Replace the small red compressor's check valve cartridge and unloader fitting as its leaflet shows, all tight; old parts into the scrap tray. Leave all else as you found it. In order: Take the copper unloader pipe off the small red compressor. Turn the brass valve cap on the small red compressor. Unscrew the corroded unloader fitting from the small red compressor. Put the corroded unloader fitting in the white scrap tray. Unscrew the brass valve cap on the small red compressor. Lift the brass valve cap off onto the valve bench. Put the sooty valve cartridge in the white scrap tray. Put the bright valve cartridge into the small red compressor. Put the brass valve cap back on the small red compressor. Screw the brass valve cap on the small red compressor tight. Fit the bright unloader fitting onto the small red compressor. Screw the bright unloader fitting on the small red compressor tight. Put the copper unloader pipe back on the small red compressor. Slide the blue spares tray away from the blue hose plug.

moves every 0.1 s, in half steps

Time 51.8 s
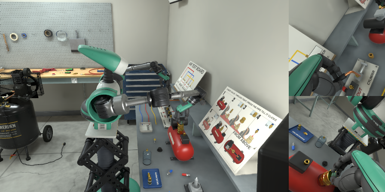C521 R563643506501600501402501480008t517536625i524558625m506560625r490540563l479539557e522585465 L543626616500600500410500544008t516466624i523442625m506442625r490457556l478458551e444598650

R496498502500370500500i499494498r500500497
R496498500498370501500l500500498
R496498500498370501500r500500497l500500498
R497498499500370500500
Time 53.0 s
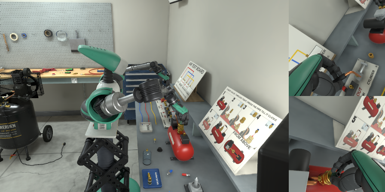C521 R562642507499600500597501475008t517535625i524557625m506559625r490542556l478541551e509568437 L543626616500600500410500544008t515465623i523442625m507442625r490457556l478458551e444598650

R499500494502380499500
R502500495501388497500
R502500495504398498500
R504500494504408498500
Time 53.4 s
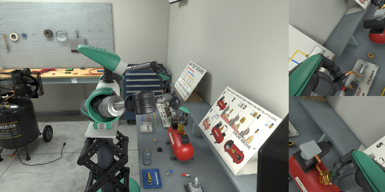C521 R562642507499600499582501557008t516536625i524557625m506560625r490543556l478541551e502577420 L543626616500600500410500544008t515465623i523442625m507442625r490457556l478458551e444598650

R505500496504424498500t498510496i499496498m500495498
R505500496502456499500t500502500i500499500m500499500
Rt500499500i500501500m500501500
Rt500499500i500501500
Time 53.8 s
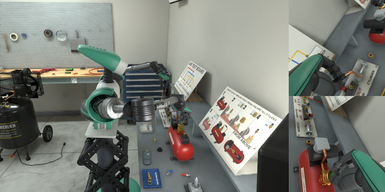C521 R562642506500600499564501577010t517534625i524558625m506560626r490543556l478541551e502579418 L543626616500600500410500544008t515465623i523442625m507442625r490457556l478458551e444598650

R504500498500512500500t499498500i500502500m500502500
R501502497500542500500t499498500i500502500m500503500
R499500498500570500500t498493499i500507500m500507500r500499502l500499501e507496510
R500498500500590500500i499508500m500505500r501497503l501497503
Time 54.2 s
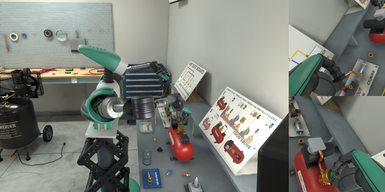C521 R563643506499600500581501558017t517531625i524562625m506564625r490543556l478541551e502578419 L543626616500600500410500544008t515465623i523442625m507442625r490457556l478458551e444598650

R501498502499602498500t499496499i499507499m500502499r500499505l501498505
R501498502497612499500i499502500m500499500r500499503
R499498503497622499500i500499500m500499500r499501505
R501498502497626499500t499501500r500499505l500501503
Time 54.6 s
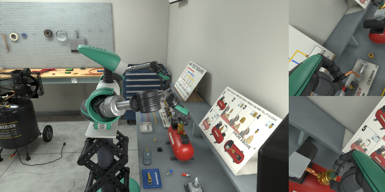C521 R563642506499600501599501486025t516527624i523567625m506566625r490541561l479539556e509574431 L543625616500600501410500544008t515465623i523442625m507442625r490457556l478458551e444598650

R501500502497628499500r500499505l500500504
R499500503498628501500l500500502
R496500502496628502500l500500501e534506608
R496500502496628502500l500500501e520496607
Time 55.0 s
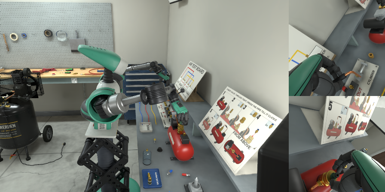C521 R563642506500600501552501414024t515528624i524566625m506566625r490540566l478539559e517574452 L543626616500600501410500544008t515465623i523442625m507442625r490457556l478458551e444598650

R498498501498628501500e514502595
R498498501498628501500
R498498501499628503500
R498500501501628502500e516542539
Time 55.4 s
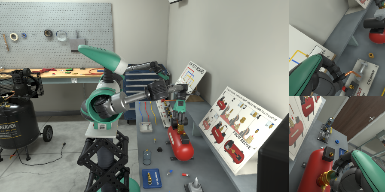C521 R562642506501600500466500406024t515528624i524566625m506566625r490540566l478539560e520578467 L543626616500600500410500544008t515465623i523442625m507442625r490457556l478458551e444598650

R500500500500628500500
R500500500500628500500e506526499 Lt501488497i500506498m499506498e502500499
R499502498500626500500
R499500498500626500500t500503500i500497500m500497500
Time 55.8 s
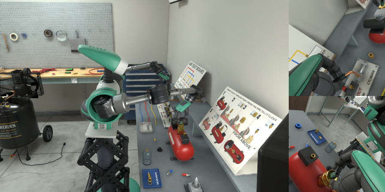C521 R562642506501600499405500468024t515528624i524566625m506566625r490540566l478539560e522583468 L543626616500600500410500544008t515465624i524442625m506442625r490457556l478458551e444598650

R499500498500628500500t500505500i500496500m500495500
R499498498502618499500i500496500m500495500
R500498500502574499500t500504500i500495500m500495500
Rt500504500i500495500m500495500
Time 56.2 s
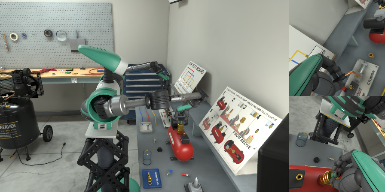C521 R562642506500600499409500541014t515532624i524562625m506561626r490540566l478539560e521584453 L543625616500600500410500544008t515465624i524442625m506442625r490457556l478458551e444598650

R501498502502504499500t500504500i500495500m500499500
Rt500499500i500495500
R500500500i500495500
Rt500506498i499498499m500495498
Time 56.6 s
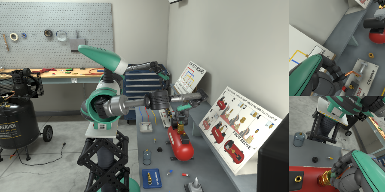C521 R562642506500600500410500543012t515532625i524557626m506561626r490540566l478539560e520583452 L543626616500600500410500544008t515465624i524442625m506442625r490457556l478458551e444598650

R500500500500490500500t500512497i499497498m500493498r500500497l501500498
R500500500500446500500i499497498e509502549
R501500502502400499500t501511497i499495498m499494497r500500497l501501497
R499498503500376500500t501511497m499493497r500500497l501500497
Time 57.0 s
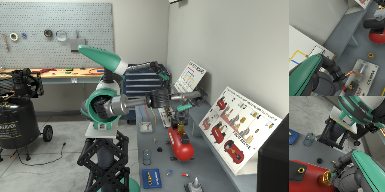C521 R563642506501600500400501510009t516534624i524557625m506559626r490540564l479539558e522584460 L543626616500600501410500544008t515465624i524442625m506442625r490457556l478458551e444598650

R498498501500372500500t500512496i499495498r500500497l501500498
R498498501500372500500t499514496i499494498m500493497r500500497l500500498e496478544
R498498501500370500500t499515495m500493497r500500497l500500498
R497498499498370501500l500500498
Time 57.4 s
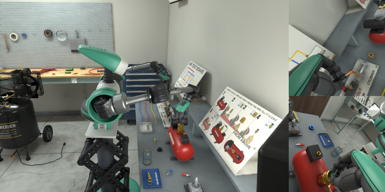C521 R563642506500600501429501429008t517534625i524556625m506559625r490540560l479540555e521581469 L543626616500600500410500544008t515465624i524442625m506442625r490457556l478458551e444598650

R497498499498370501500r500501497l500501498e485452482
R499498498500372500500t498515495l500501498
R498498496500372500500
R498498496502370499500
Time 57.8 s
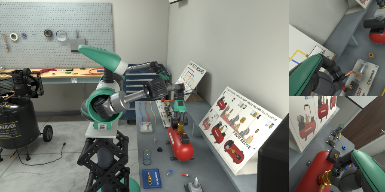C521 R563642507500600500511500401008t516534625i524556625m506559625r490541557l478541552e518572463 L543626616500600500410500544008t515465624i524442625m506442625r490457556l478458551e444598650

R498498496500370500500r500501499l500501499e469460417
R498498496502370499500 Lt502487495
R498498496502372499500
R498498496503372501500t498515495i499495498r499502499
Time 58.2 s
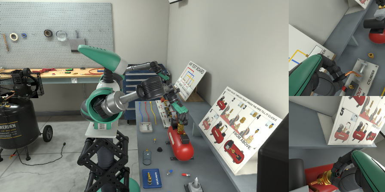C521 R563642507500600500584500446008t516534625i524556625m506558625r490541556l478542551e512567445 L543626616500600500410500544008t516465624i524442625m506442625r490457556l478458551e444598650

R500498496502372499500e453520387
R500498496502376499500
R500498496502384499500
R500496496502396499500
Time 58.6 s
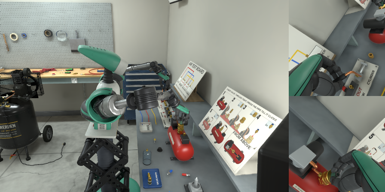C521 R562642507499600499596501528008t516535625i524556625m506559626r490543556l478542551e504572425 L543626616500600500410500544008t516465623i524442625m506442625r490457556l478458551e444598650

R500496496504406500500
R501496497504414500500
R503496497504440498500
R503494497504472498500e499524487
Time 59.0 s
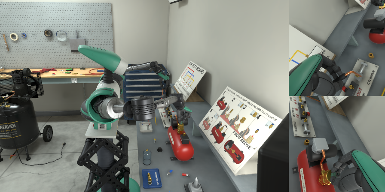C521 R562642506500600499565501576008t516535624i524556625m506559626r490543556l478542551e502579419 L543626616500600500410500544008t516465623i524442625m506442625r490457556l478458551e444598650

R502486499
R502480499
R500476500t498514495i499496499m500491496
R500474500
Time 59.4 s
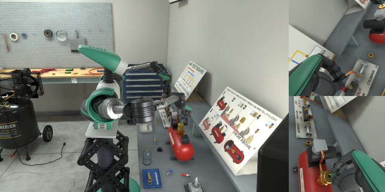C521 R563639506500600500563500577008t515535624i524556625m506560626r490543556l478542551e501580418 L543626616500600500410500544008t516465623i524442625m506442625r490457556l478458551e444598650

R500480500
hold
hold
hold
hold
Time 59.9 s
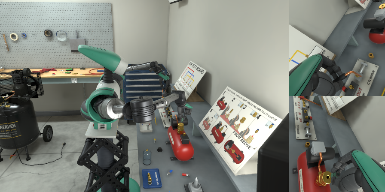C521 R563636506500600500563500577008t514535624i524556625m507560626r490543556l478542551e501579418 L543626616500600500410500544008t516465623i524442625m506442625r490457556l478458551e444598650

R494490505t500514495m499490495
R486480513
R470470525
R453466532
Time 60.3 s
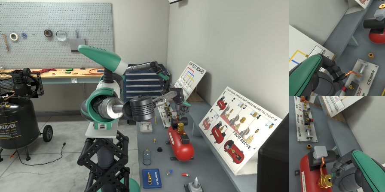C521 R559632509500600500563500577008t514535624i524556625m506560626r490543556l478542551e501578418 L543626616500600500410500544008t516465623i524442625m506442625r490457556l478458551e444598650

R430468539
R412476542498502501500
R405494548t501513495
R408510553e504472518
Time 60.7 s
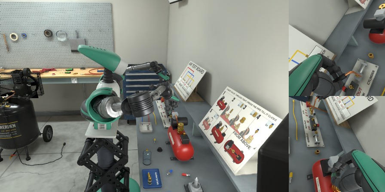C521 R542629518500600500564500577008t514535624i524556625m506560626r490543556l478542551e500573419 L543626616500600500410500544008t516465623i524442625m506442625r490457556l478458551e444598650

R417528560e516472535
R429542567
R444558576
R454566582501502502500
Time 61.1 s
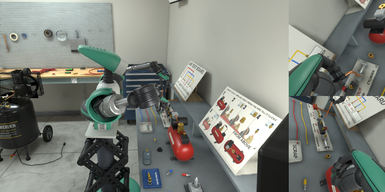C521 R528638532500600499564501577008t515535624i524556625m506560625r490543556l478542551e505569429 L543626616500600501410500544008t516465623i524442625m506442625r490457556l478458551e444598650

R459572584
R460572586
R460572586
R460570586502502499500
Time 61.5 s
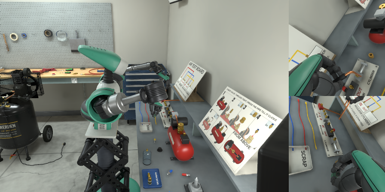C521 R520653550499600499565501576008t515535624i524556625m506560625r490543556l478542551e516572450 L543626616500600501410500544008t516465623i524442625m506442625r490457556l478458551e444598650

R460570586
R459570584
R457570585e515550610
R457568583503502497500e507566602
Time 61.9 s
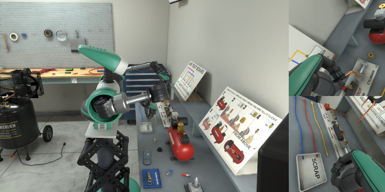C521 R512667567499600499565501576008t515535624i524556625m506560625r490543556l478542551e521581472 L543625616500600501410500544008t516465623i524442625m506442625r490457556l478458551e444598650

R457564579504502494500e506600581
R458560567506502495500e503624556
R468552550505500496500e497614537
R478540534505500496500e491586524
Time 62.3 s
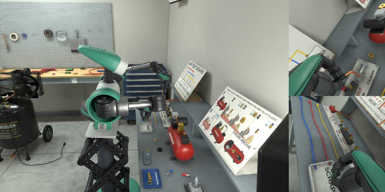C521 R504679579502600502566497575008t515535624i524556625m506560625r490543556l478542551e521602486 L543626616500600500410500544008t516465623i524442625m506442625r490457556l478458551e444598650

R488530517e492558510
R495520504t501514496m500489495e496540500
R500510500
hold
